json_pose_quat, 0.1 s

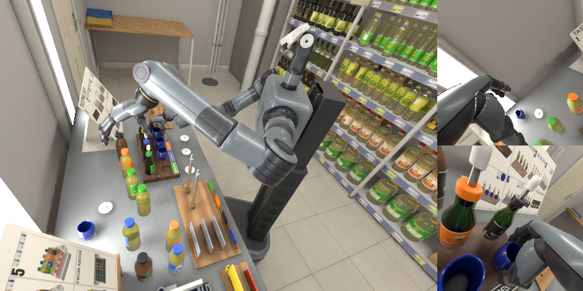R 626 -38 59, 0 1 -100, 94 -35 0, 48, tips 17 14 123, 26 79 125, 6 78 125, -14 42 57. L 559 378 378, 0 0 -100, -91 -42 0, 96, tips 17 13 122, 29 -106 123, 6 -107 125, -18 -107 121. Base. Camera 281 859 815, 0 -77 -64, -98 -14 17
{"right": {"position": [0.626, -0.038, 0.059], "rotation": [0.001, -0.823, -0.568, -0.004], "gripper": 0.048, "thumb": [0.017, 0.014, 0.123], "index": [0.026, 0.079, 0.125], "middle": [0.006, 0.078, 0.125], "ring": [-0.014, 0.042, 0.057]}, "left": {"position": [0.559, 0.378, 0.378], "rotation": [0.000, -0.842, 0.539, -0.001], "gripper": 0.096, "thumb": [0.017, 0.013, 0.122], "index": [0.029, -0.106, 0.123], "middle": [0.006, -0.107, 0.125], "ring": [-0.018, -0.107, 0.121]}, "base": [0.000, 0.000, 0.000]}

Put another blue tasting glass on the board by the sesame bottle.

{"right": {"position": [0.626, -0.038, 0.054], "gripper": 0.033, "thumb": [0.018, 0.028, 0.122], "index": [0.026, 0.071, 0.124], "middle": [0.006, 0.071, 0.123], "ring": [-0.013, 0.042, 0.057]}}
